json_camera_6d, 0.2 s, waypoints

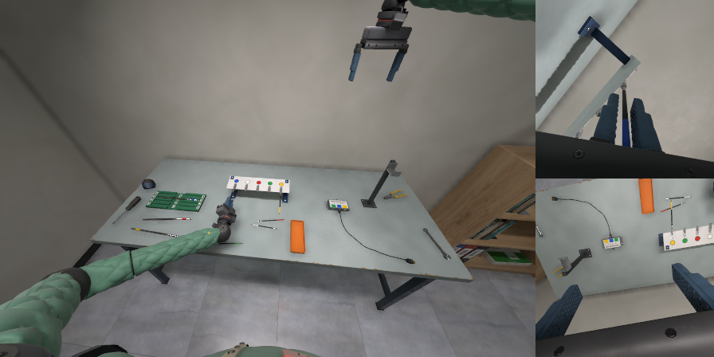R 328 -323 567, 0 74 67, -100 -3 3, 110. L -212 123 1004, 3 -64 77, -47 -69 -55, 16. Camera 881, 0 -74 -67
{"right": {"position": [0.328, -0.323, 0.567], "rotation": [-0.044, 0.667, -0.744, -0.999, -0.029, 0.034], "gripper": 0.110}, "left": {"position": [-0.212, 0.123, 1.004], "rotation": [-0.881, 0.348, 0.320, -0.472, -0.688, -0.551], "gripper": 0.016}}

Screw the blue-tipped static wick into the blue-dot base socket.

{"right": {"position": [0.328, -0.323, 0.567], "rotation": [-0.045, 0.667, -0.743, -0.999, -0.029, 0.035], "gripper": 0.110}, "left": {"position": [-0.212, 0.124, 1.003], "rotation": [-0.529, 0.651, 0.544, -0.846, -0.450, -0.285], "gripper": 0.016}}
